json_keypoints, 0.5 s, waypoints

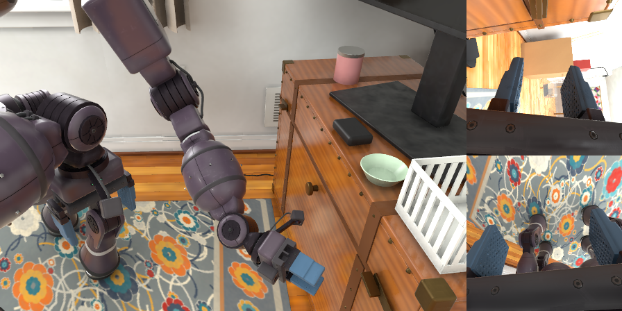R 537 55 601, 0 0 -100, 0 -100 0, 94. L 812 294 456, 99 9 -6, 8 -34 94, 45. Camera 987 -113 1027, -55 60 -58, 73 68 0
{"right": {"points": [537.2, 55.8, 721.4, 537.1, 112.5, 601.2, 537.1, -1.5, 601.5]}, "left": {"points": [693.0, 283.2, 462.6, 815.1, 283.0, 486.1, 809.6, 304.8, 425.2]}}

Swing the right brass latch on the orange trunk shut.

{"right": {"points": [537.2, 55.6, 721.1, 537.0, 112.3, 601.0, 537.1, -1.7, 601.2]}, "left": {"points": [743.2, 248.3, 460.2, 859.6, 285.7, 482.8, 851.7, 292.7, 418.6]}}
